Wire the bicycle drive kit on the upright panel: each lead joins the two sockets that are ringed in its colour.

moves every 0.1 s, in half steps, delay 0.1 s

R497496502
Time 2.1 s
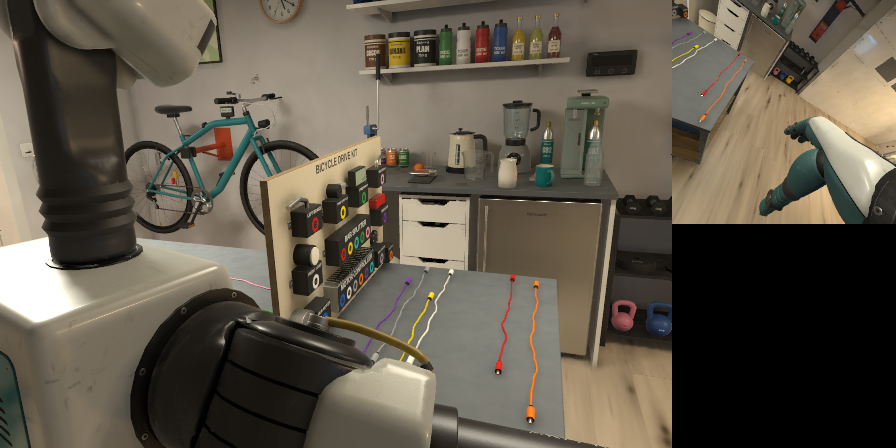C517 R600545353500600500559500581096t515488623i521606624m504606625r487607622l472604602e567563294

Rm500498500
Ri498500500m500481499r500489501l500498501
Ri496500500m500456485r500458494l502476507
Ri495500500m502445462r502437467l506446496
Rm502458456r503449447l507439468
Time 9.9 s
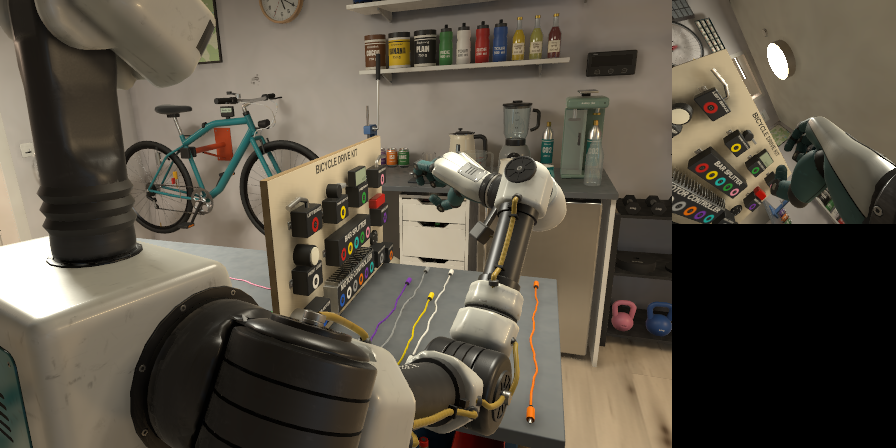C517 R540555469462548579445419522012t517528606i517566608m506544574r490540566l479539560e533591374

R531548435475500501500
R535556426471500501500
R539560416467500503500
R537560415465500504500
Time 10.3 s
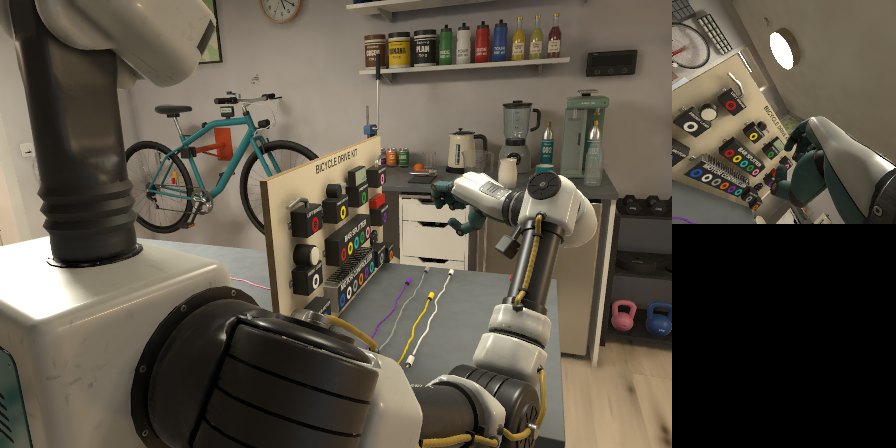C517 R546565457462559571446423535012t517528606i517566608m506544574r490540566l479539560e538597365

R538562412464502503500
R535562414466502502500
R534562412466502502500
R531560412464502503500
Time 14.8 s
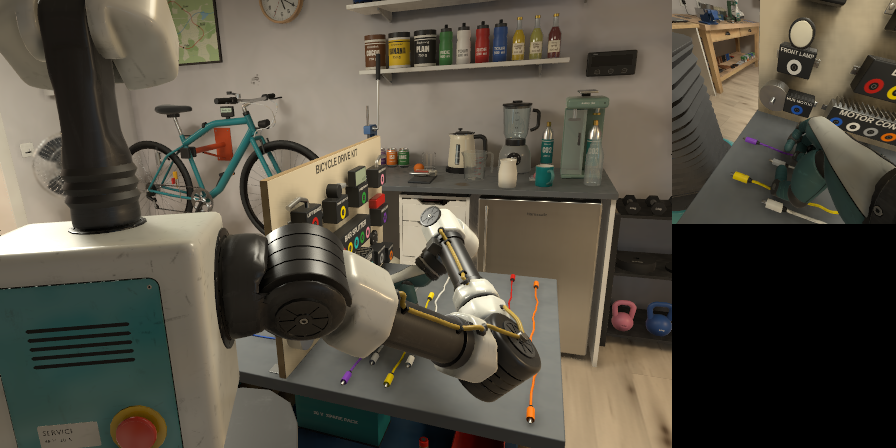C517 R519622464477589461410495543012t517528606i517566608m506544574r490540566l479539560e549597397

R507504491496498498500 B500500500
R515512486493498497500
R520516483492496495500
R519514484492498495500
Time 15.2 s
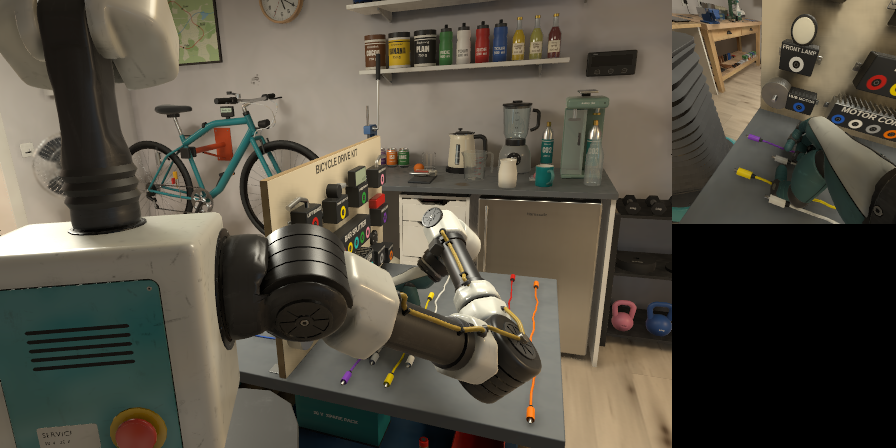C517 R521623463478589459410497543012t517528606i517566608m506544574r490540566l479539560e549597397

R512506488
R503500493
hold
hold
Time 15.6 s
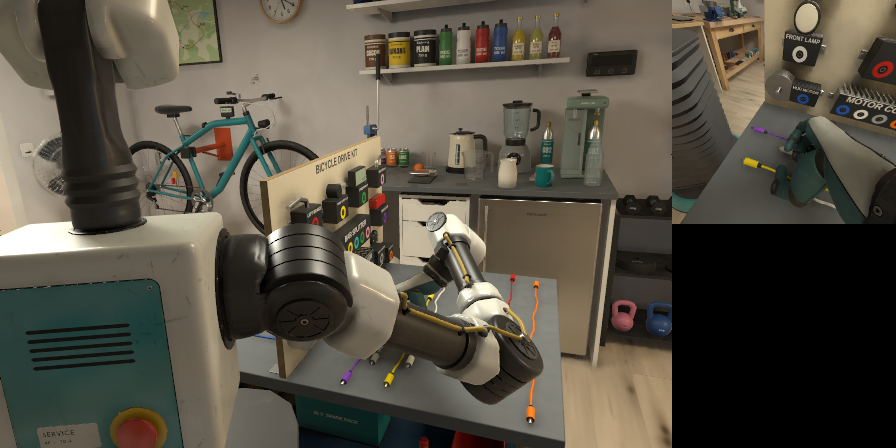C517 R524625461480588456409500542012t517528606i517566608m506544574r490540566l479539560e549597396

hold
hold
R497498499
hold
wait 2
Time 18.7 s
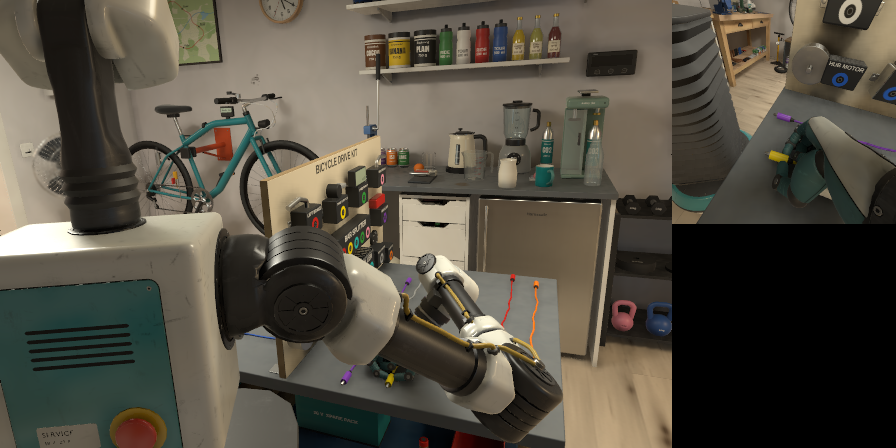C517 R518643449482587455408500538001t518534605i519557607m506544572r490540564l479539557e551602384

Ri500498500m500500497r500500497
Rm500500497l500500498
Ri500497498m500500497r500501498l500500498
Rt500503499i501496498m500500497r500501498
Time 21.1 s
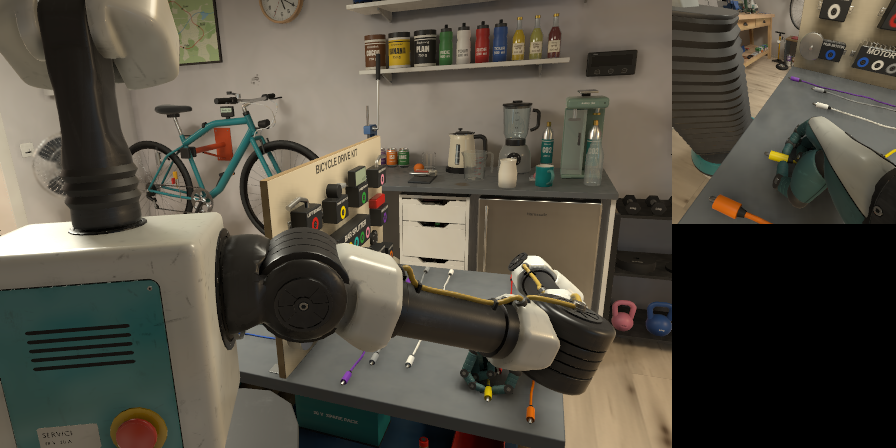C517 R561642435481587455408500539003t518534606i519558608m506545563r490543556l478542551e563582380

Rt500492502i499509500m500499505r500498503l500498503
Rt499492502i498510500m500498507r500499503l500499503
Rt499493500i499505500m500498507r500498506l501498506
Rt498495500i499500500m500500506l501499503
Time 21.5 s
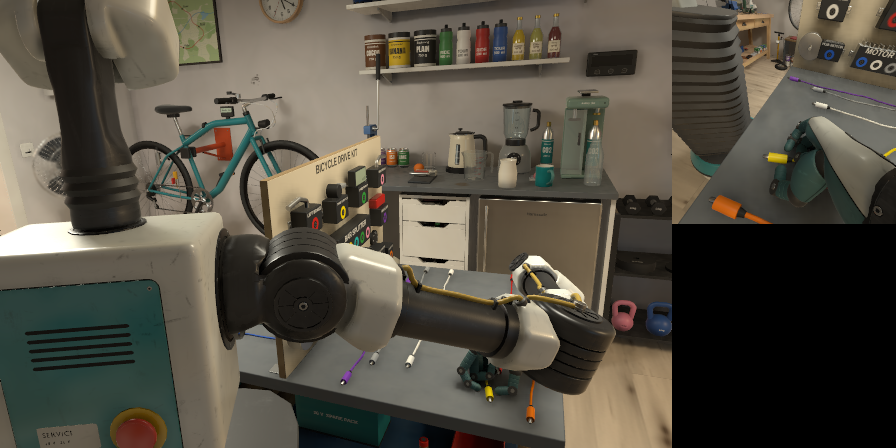C517 R561642435481587456408500540014t518527607i517567607m506544568r490542559l478541553e563581380

R498496497t499499500i500500501m500500505r500499506l501499505
R498494497t500505499i501496499m500500502r500500503
R499484498t500510498i501493497m500500498r500500499l501500500
R497470499t500510497i501491496l501500497
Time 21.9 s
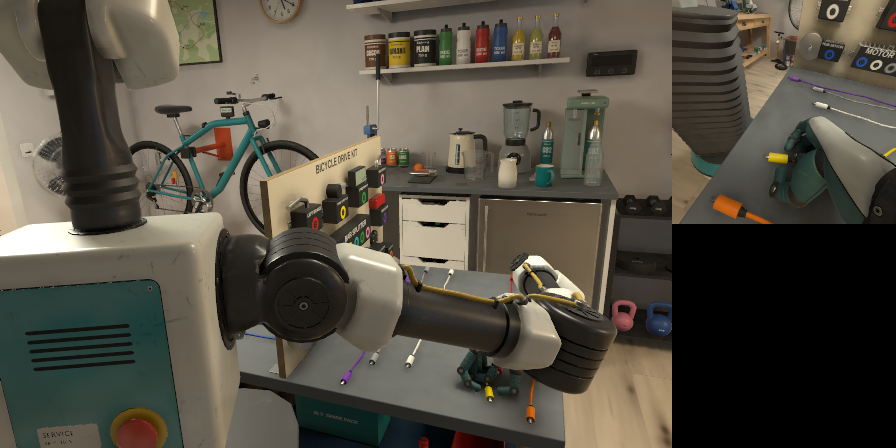C517 R561642435481587455408500540012t518527606i518566607m506543573r490541565l479539559e563581379

R497450499t500509497i501493497m500500497r500500497
R496442498t500495502i499505503m500500502r500500502l500500502
R496456498r500499503l500499502
Rl500500502
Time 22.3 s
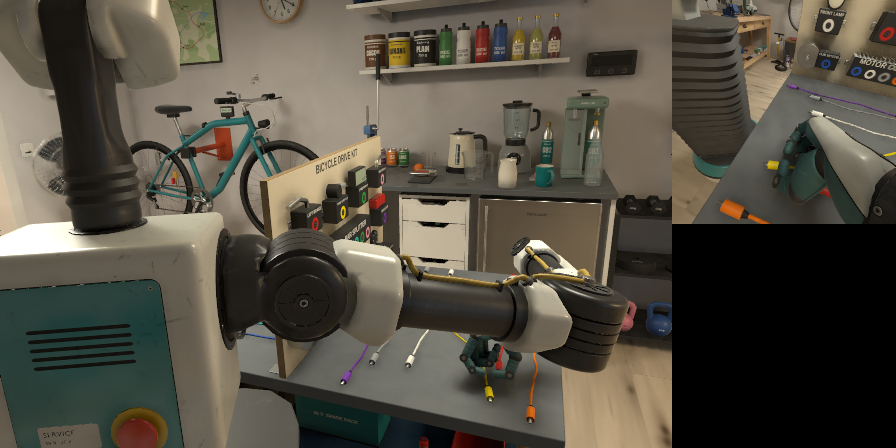C517 R561634435481588456408500540005t518533605i518562606m506543571r490540563l479539557e566574379

Rm500500502r500500502l500500502
hold
hold
R489488504
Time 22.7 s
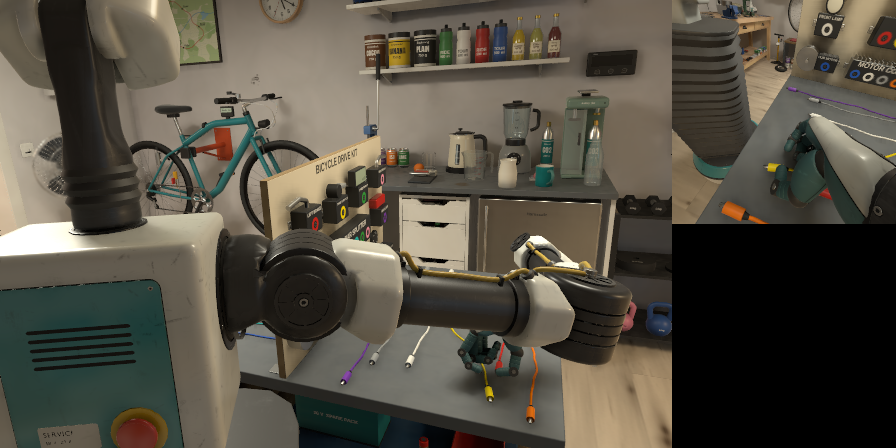C517 R561633435481587455408500540012t518528606i517566608m506543574r490540566l479539560e566571378

R478480513
R472472519498502501500
R472474519
R475474517
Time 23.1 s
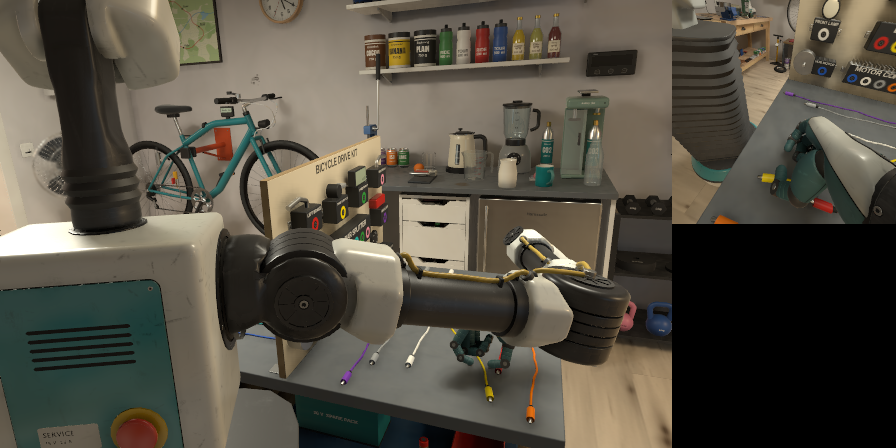C517 R557629438480587455409500540012t518528606i517566608m506543574r490540566l479539560e566571379

R476476514498500501500
R483482510
hold
hold
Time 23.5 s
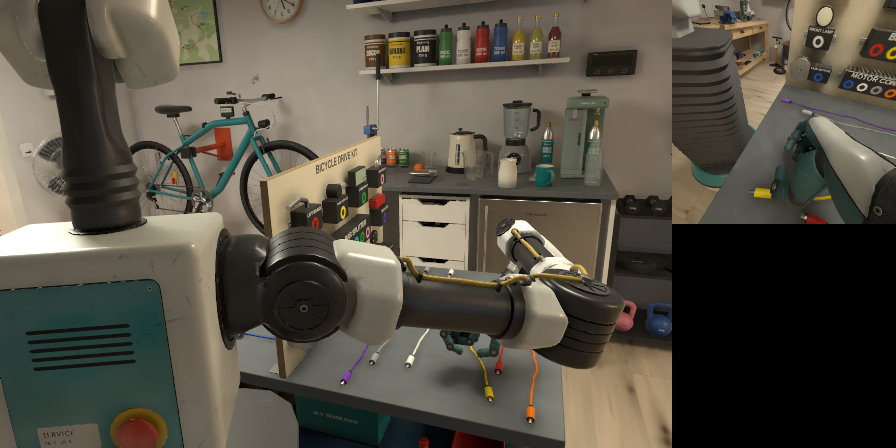C517 R554626441479586454409500540012t518528606i517566608m506543574r490540566l479539560e565573381

hold
R498498497
B498496500
B495489500
B491481501
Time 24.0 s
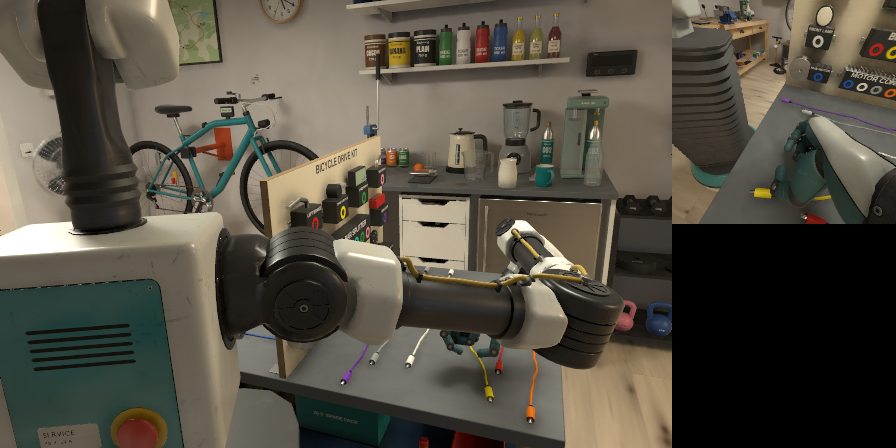C517 R554626441480586454409500540012t518528606i517566608m506543574r490540566l479539560e566574381

R504498495 B488474500
B485468500
B484465500
B484465500
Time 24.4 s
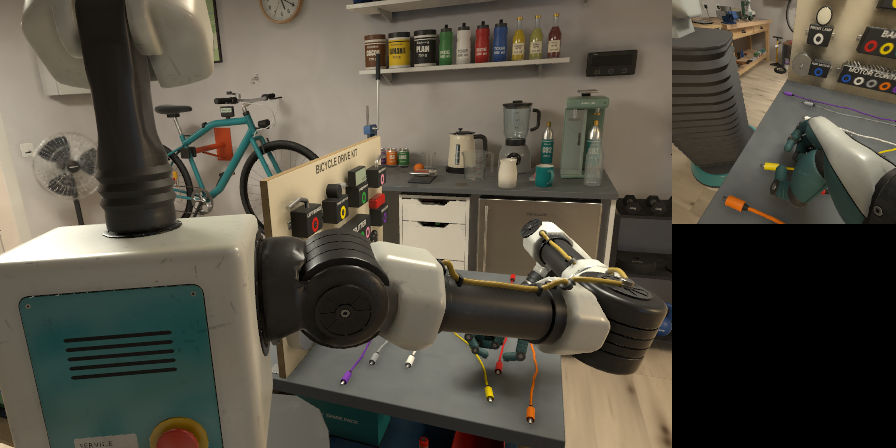C517 R566626436479586454409500540012t518528606i517566608m506543574r490540566l479539560e576574377

B484466500
B486470500
B488475500
B492483500
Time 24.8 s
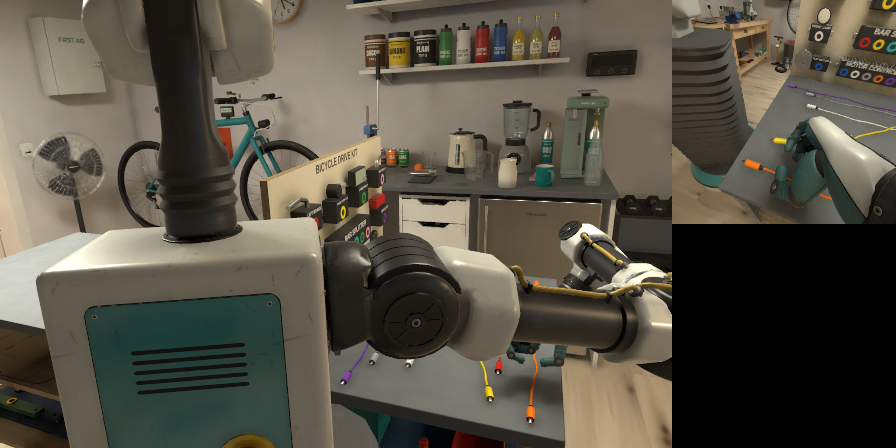C517 R580626431479586454409499540012t518528606i517566608m506543574r490540566l479539560e590573371

B496491500
hold
R494496501499500498500
hold
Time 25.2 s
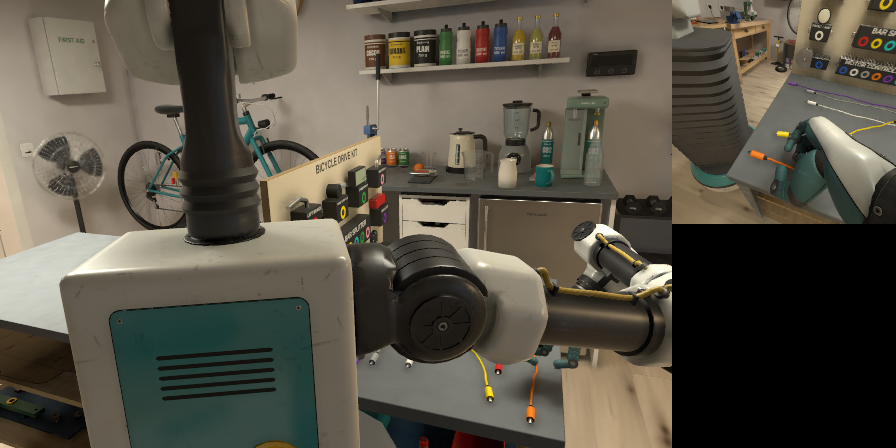C517 R583626430479586454409500540012t518528606i517566608m506543574r490540566l479539560e595573369

hold
hold
hold
hold
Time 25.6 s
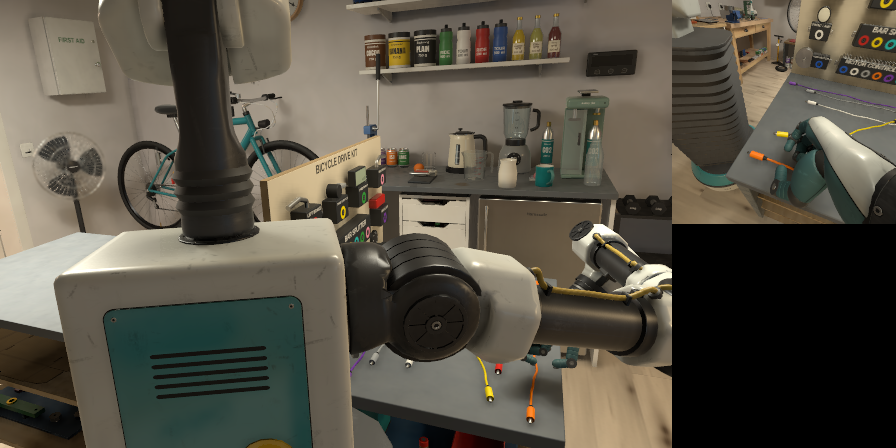C517 R583626430480586454409500540012t518528606i517566608m506543574r490540566l479539560e595574370

hold
R489494504
R481492511502498499500
R474492515503496498500
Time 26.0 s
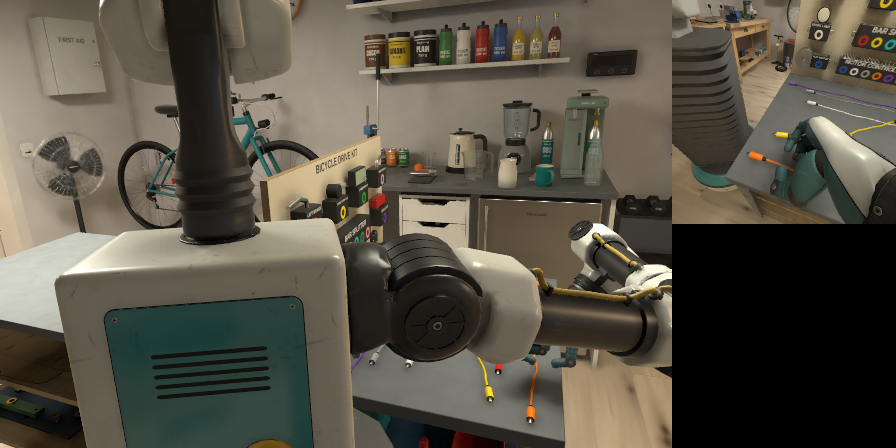C517 R583626430480586454409500541012t518528606i517566608m506543574r490540566l479539560e595574370

R476492514
hold
R492496502503500501500
hold
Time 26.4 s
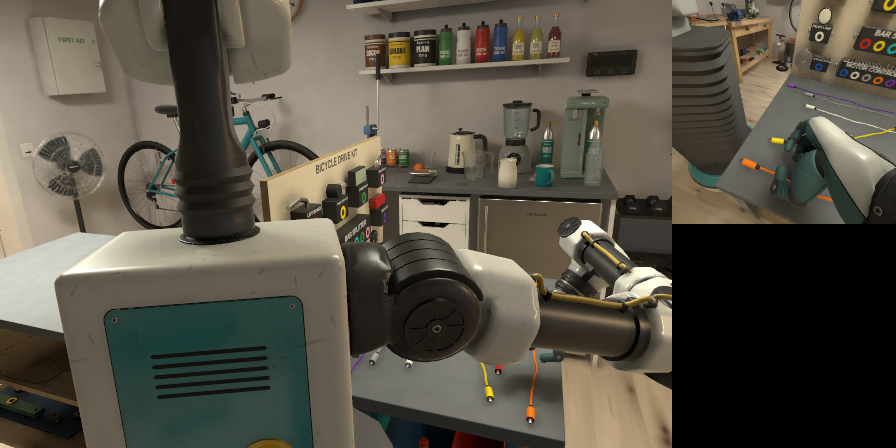C517 R579625433481587455408500539012t518528606i517566608m506543574r490540566l479539560e593577371

hold
hold
R495504484
R493510469501502502500
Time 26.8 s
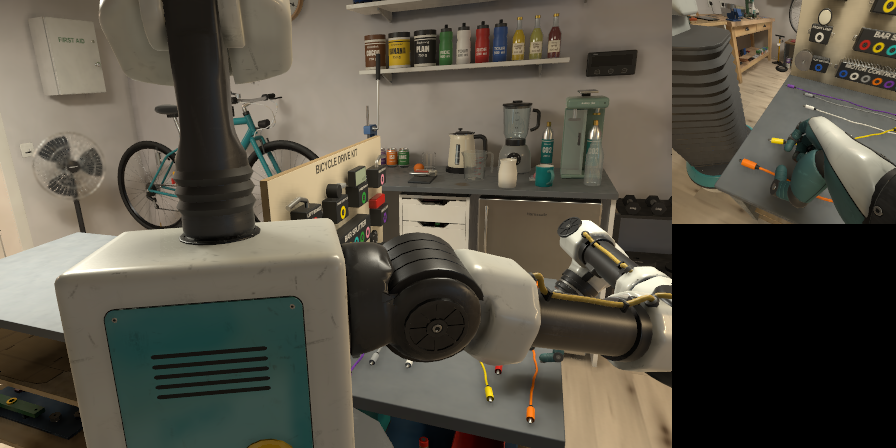C517 R579625433481588456408500539012t518528606i517566608m506543574r490540566l479539560e593577371

R490516460
R487520459501502502500
R482528457
R482536457
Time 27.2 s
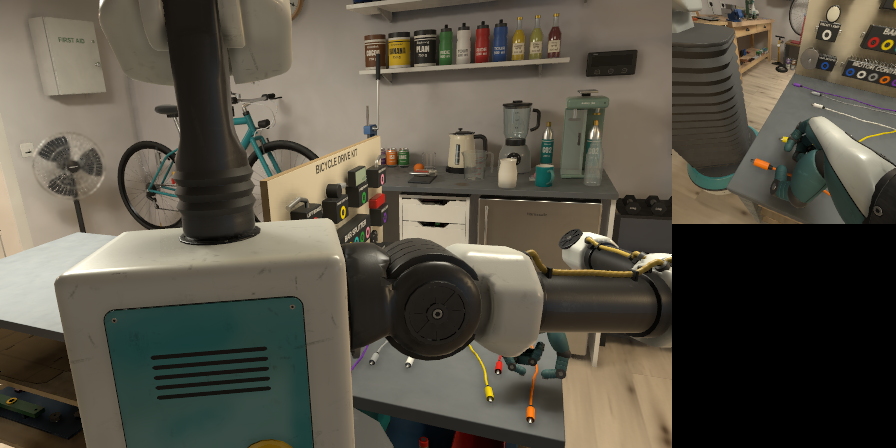C517 R577630426480588456408499540012t518528606i517566608m506543574r490540566l479539560e597564367

R484542465499502498500
R490542476498502497500
R495530487
R497518495
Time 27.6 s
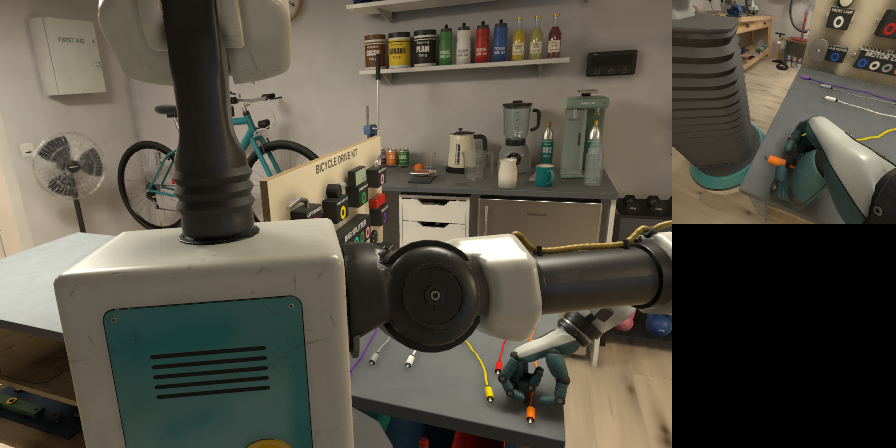C517 R575638420480587455409500541012t518528606i517566608m506543574r490540566l479539560e598554368

R497512499
R496512500
R496510498
R496508498
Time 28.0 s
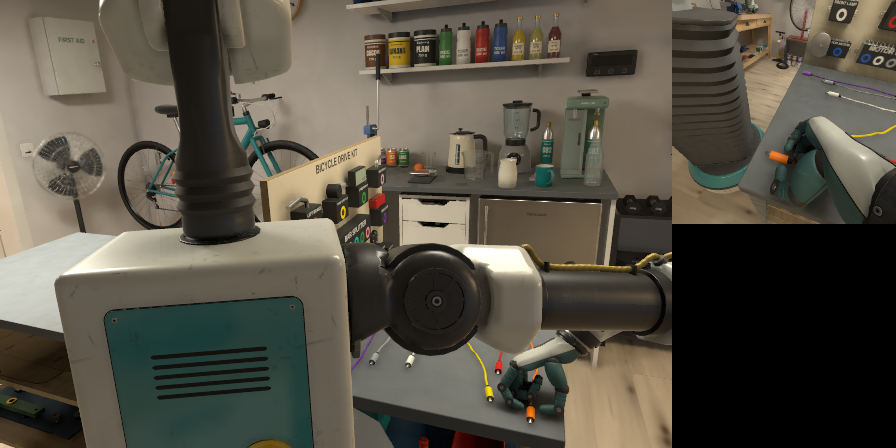C517 R575642420480587455409500541012t518528606i517566608m506543574r490540566l479539560e598563365

hold
hold
hold
Rt500505500i501495500
hold
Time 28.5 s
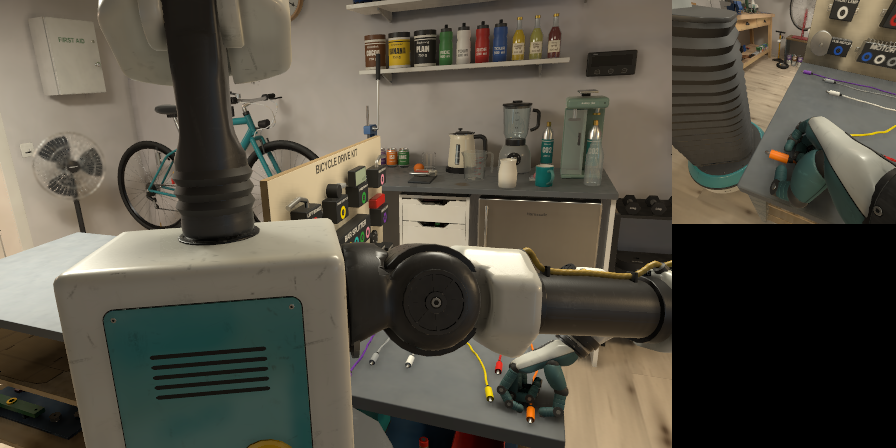C517 R574642420480587455409500541012t518528606i518565608m506543574r490540566l479539560e597566364

hold
R499498498i500495500
Rt499502500
Rt499498500i500495500
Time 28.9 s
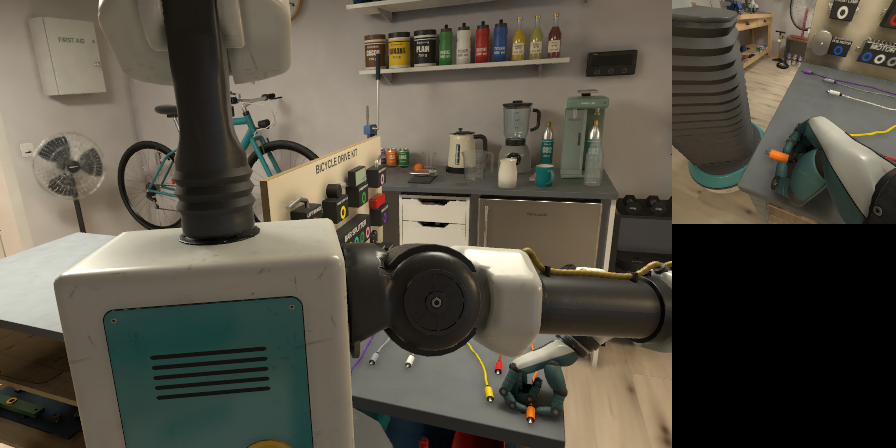C517 R575642420480587455409500541004t518532606i518559608m506543574r490540566l479539560e597566364

Rt499496500i500498500
Rt500501499i500499499r500500499l500500499
Rt500505498i500497498m500500497r500500497l500500498
Rt500507498i501495498l501500497
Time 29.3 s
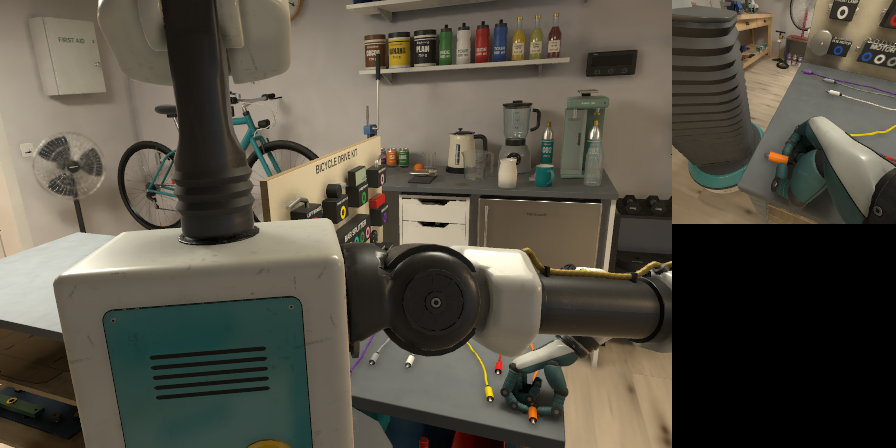C517 R575643420480587455409500541004t518531606i519557607m506543574r490540566l478539559e597566364

Rm500500497r500500497
Rt500503500i501496499m500500497r500500497l501501497
Rt500504499m500500497r500500497
Ri501495498m500500497r500500497l501501498
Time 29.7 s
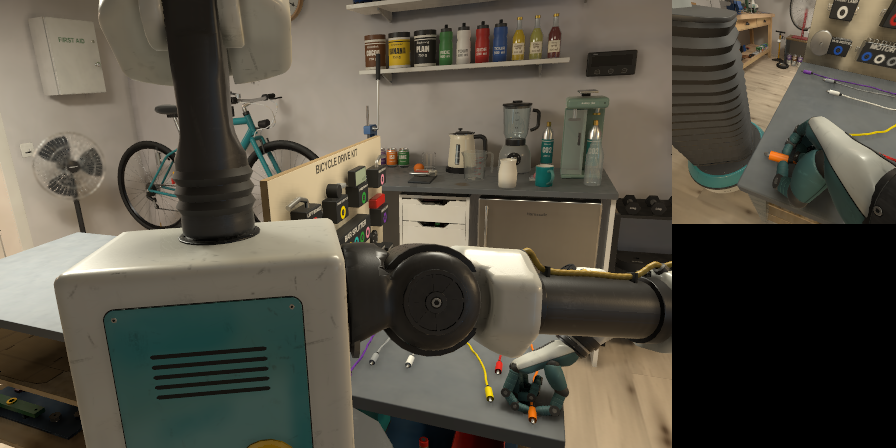C517 R575643420480587455409500541001t518534606i519556607m507543570r490540562l479540556e597566364

Rt500505498m500500497r500500497l500500498
Rt501506497i501493496m500500497l500500498
R496492498t501509496i502491495m500500497r500501498l500500498
R496486498t500507496i501492495m500500497r500501498l500501498
R499478498t500504498i500495497m500501498
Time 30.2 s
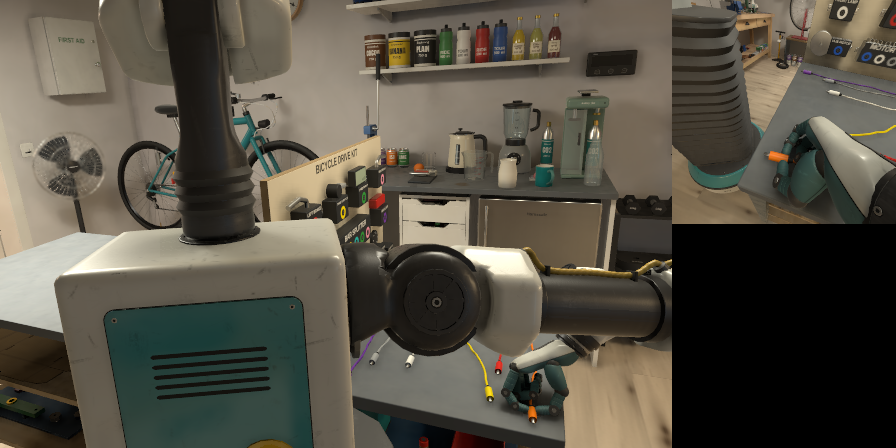C517 R575642420480587455409500541001t518534606i520556608m507544565r490541558l479540553e597565364

R499474498t500503499i499496498m500501498r500501498
R497464502497502507500m500501499l500501499
R491456505494506513500r499501499
R491456508489510521500t501503498r499502499
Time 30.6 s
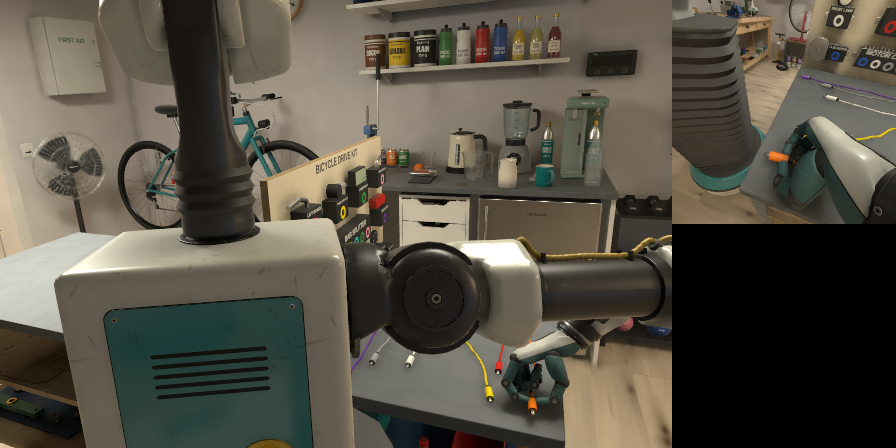C517 R574637420478586455409498541001t518534606i519557608m507545563r490542556l478542551e598558367

R492462510485514525500
R496468516484520528500t501504498i501495497
R504468526486524527500t500503498
R515450545489528525500
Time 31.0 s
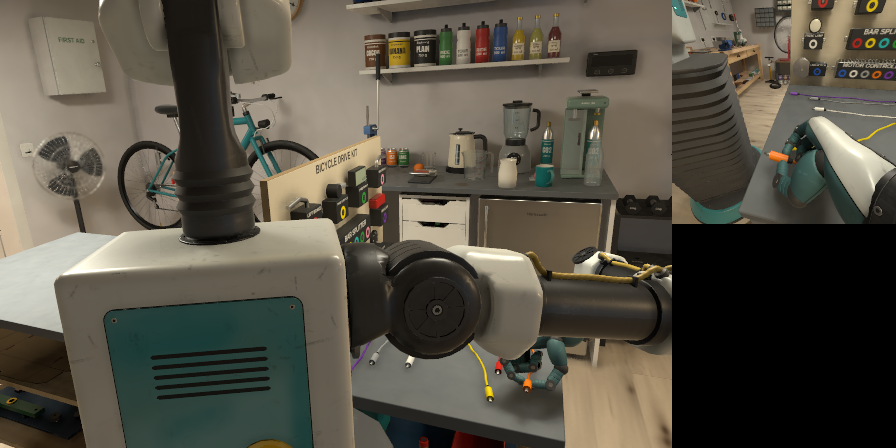C517 R573630423459577451415488552001t518534606i519557607m507545563r490543556l478542551e597567365

R523428558494530522500
R529414564499530517500
R531410563500530516500i501496498
R531408560501528513500t500504498i501495497
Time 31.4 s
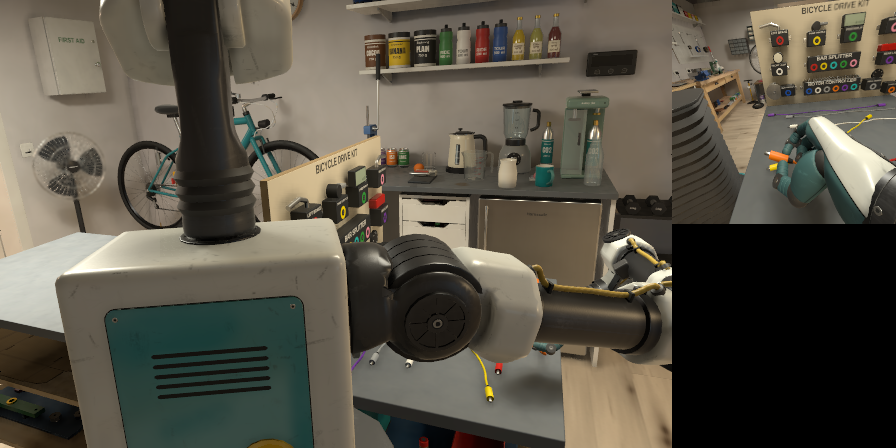C517 R577616435439568459430479568001t518534606i519557607m507545563r490543556l478542551e595572369

R533404559503528512500t500505498i501494497
R534402557504528511500t501506497i501492496
R532402553506528510500t501508496i501492495
R531402551506528510500t501509496i502491495
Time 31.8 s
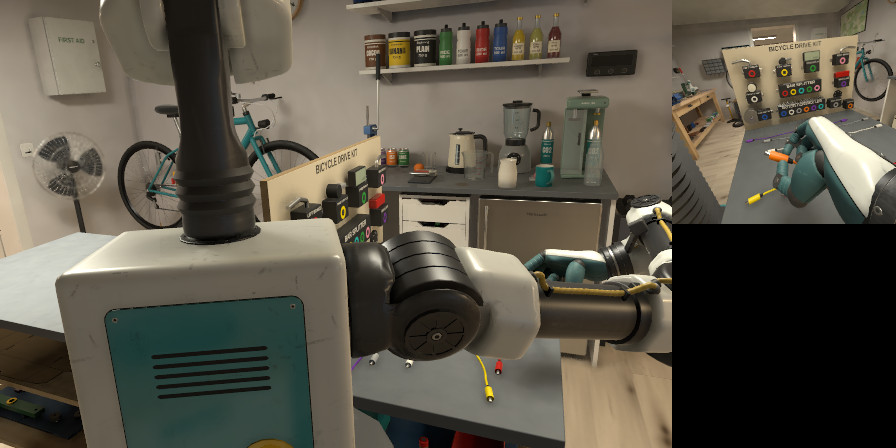C517 R584597448427563473446472579001t518534606i519556607m507545563r490543556l478542551e594571374

R530400550506528510500
R529400548506528510500t501510495i502489494
R528398546506528510500
R527396545506528510500
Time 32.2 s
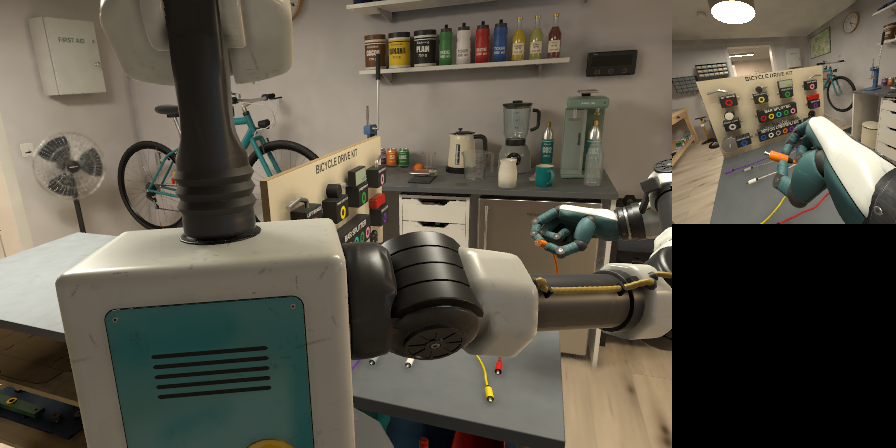C517 R590578459419558490464465587001t518534606i519556607m507545563r490543556l478542551e594568378

R527398545506528510500
R527396542507528512500
R525396541507530512500
R524396539507530512500
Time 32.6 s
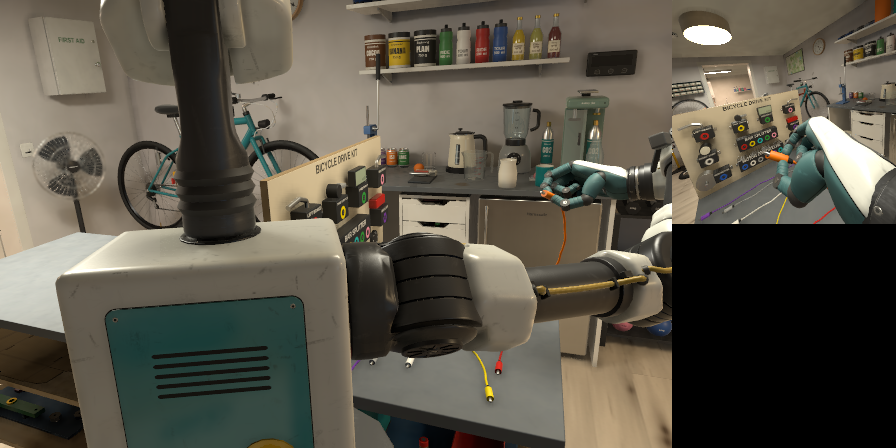C517 R596558469415552508484460590001t518534606i519556607m507545563r490543556l478542551e593564384

R522394540507530512500
R519394540507530512500
R514394543507528512500
R510394543505528513500
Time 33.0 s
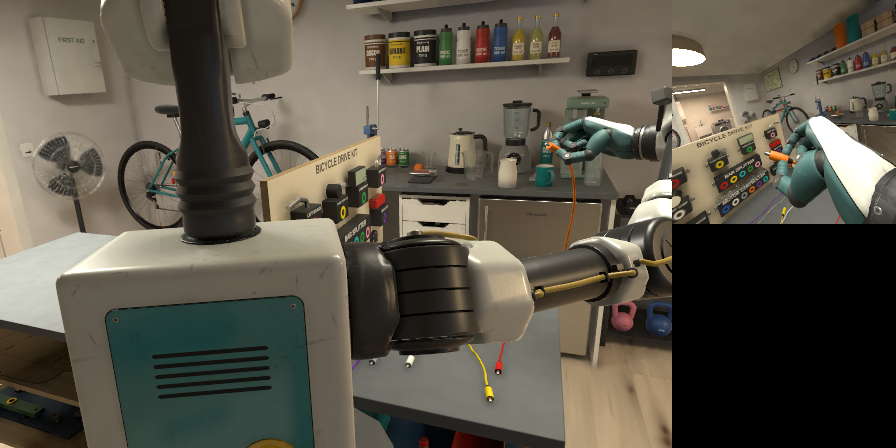C517 R601537478415544527505455589001t518534606i519556607m507545563r490543556l478542551e591560390

R502394546504528514500
R487398548502528515500
R469400549499526514500
R447408548497522514500
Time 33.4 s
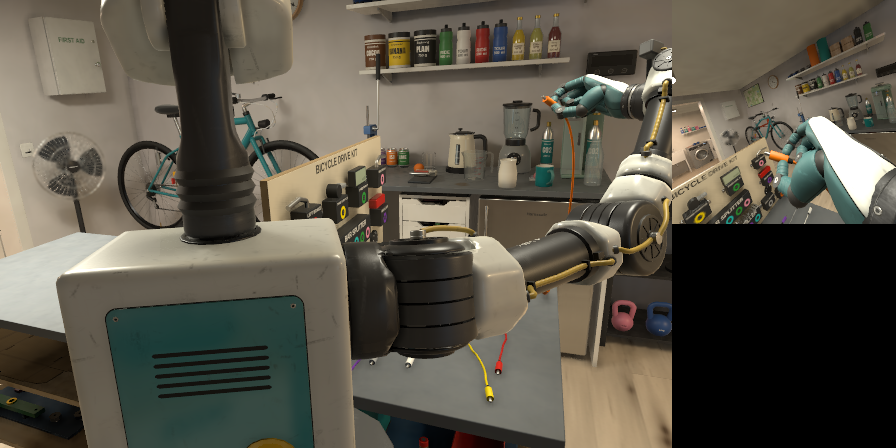C517 R602517488417535543526455586001t518534606i519556607m507545563r490543556l478542551e587555399

R432414546495520510500
R416428539492520510500
R405434531492520510500t501507497i501492496
R394444521490518511500t501504499i501495498
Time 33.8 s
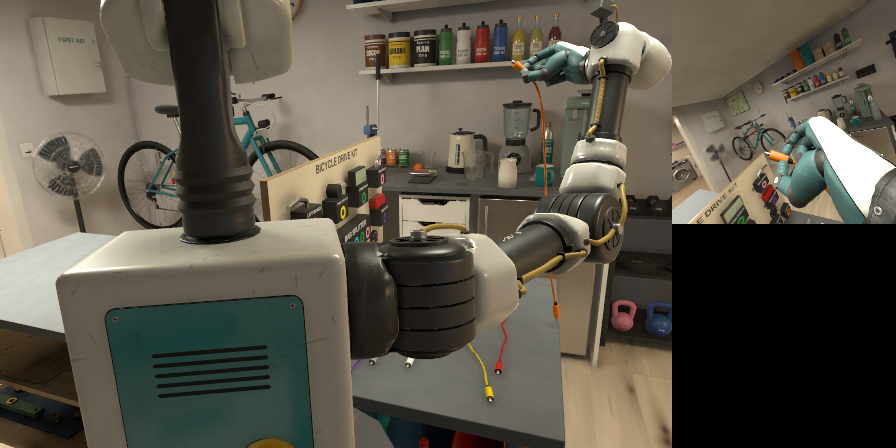C517 R588502498421532553541462583001t518534606i519556607m507545563r490543556l478542551e580554409

R390452515492518510500t501505498i501494497
R386460508492518510500t501507497i502493496
R384468504493516511500t501508496i502492495
R381474496493516511500t501509495i502491494
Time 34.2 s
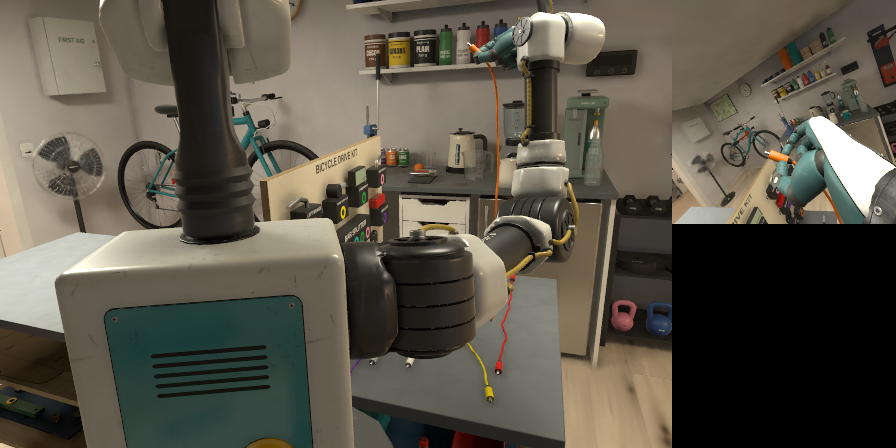C517 R567493501426530561553470579001t518534606i519556608m507545563r490543556l478542551e569558419

R381482492494516513500t501510495i501490494
R381486485496516512500t501511495i501489494
R383492479496516512500
R391496477496514512500
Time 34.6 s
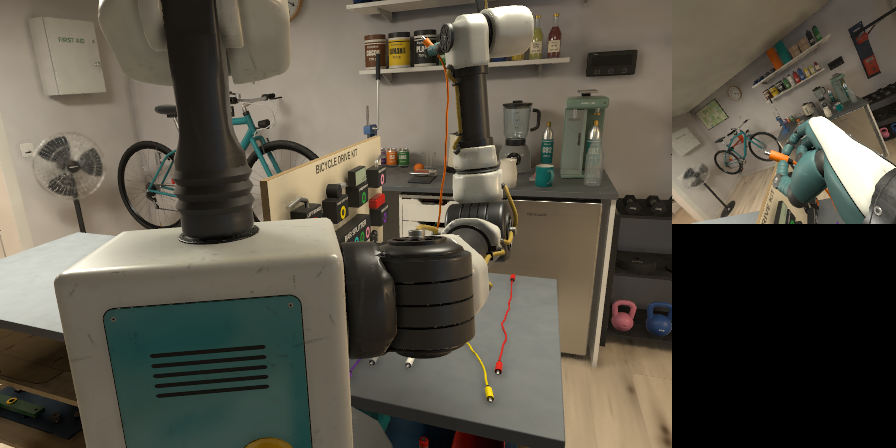C517 R544490500431526568564478574001t518534606i519556608m507545563r490543556l478542551e552561430

R404498476497512514500
R421498477497510511500
R437500477498508508500
R449500481497506507500
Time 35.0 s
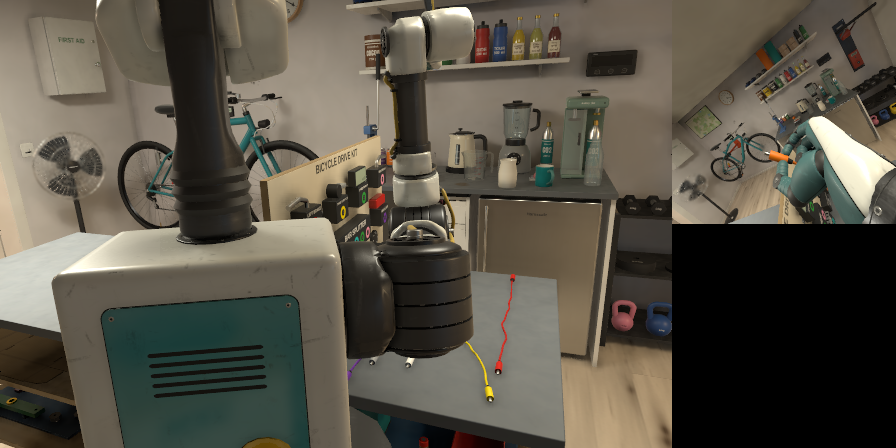C517 R527490496435521573571485568001t518534606i519556608m507545563r490543556l478542551e530563437

R457500483499504505500t501507497i501493496
R472498489t501504498i501495497
hold
R498496497500500500500
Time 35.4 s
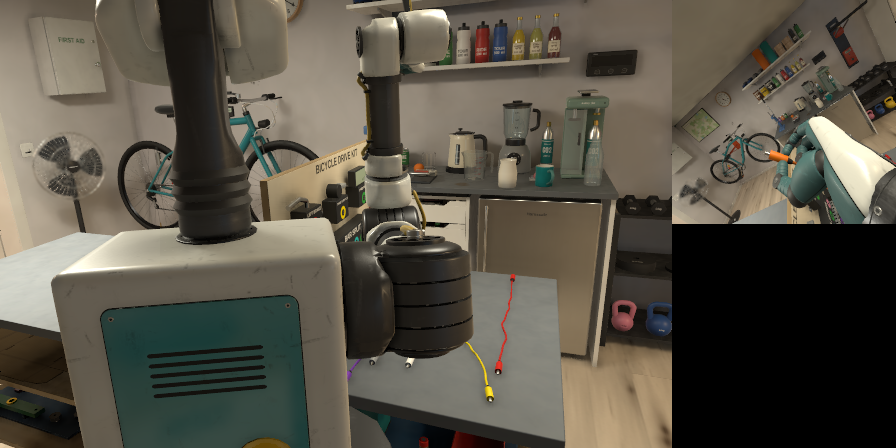C517 R520490494436520574574488567001t518534606i519556608m507545563r490543556l478542551e518564438

hold
hold
hold
hold
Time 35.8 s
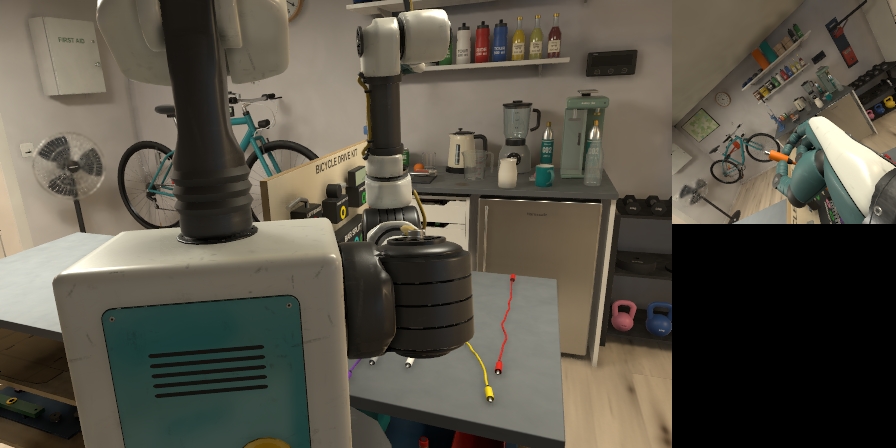C517 R520490494436520574574488567001t518534606i519556608m507545563r490543556l478542551e518564438

R495496496
R495496496
hold
hold
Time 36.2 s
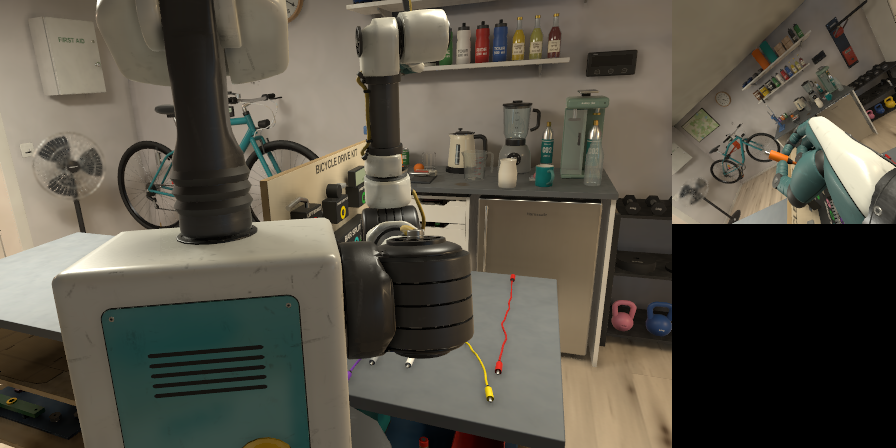C517 R520490494436520574574488567001t518534606i519556608m507545563r490543556l478542551e518564438

hold
B499499501
B497496504
B495492508
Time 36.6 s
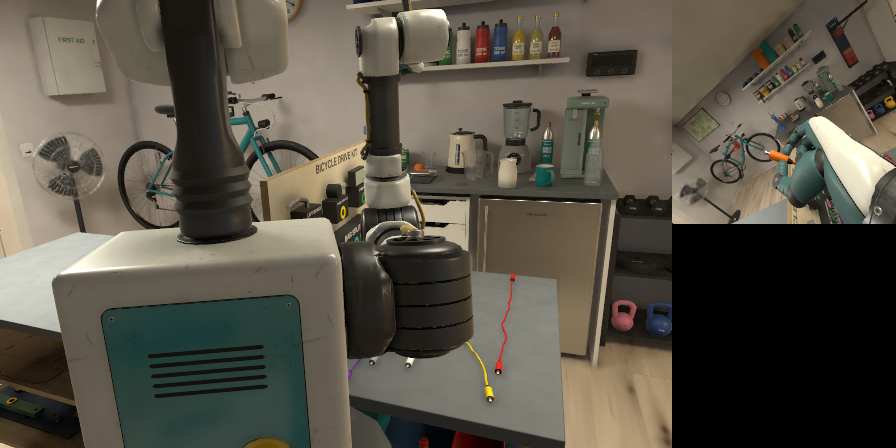C517 R520490494436520574573488567001t518534606i519556608m507545563r490543556l478542551e518564438

B493489511
B490486514
B488483518
B486479521
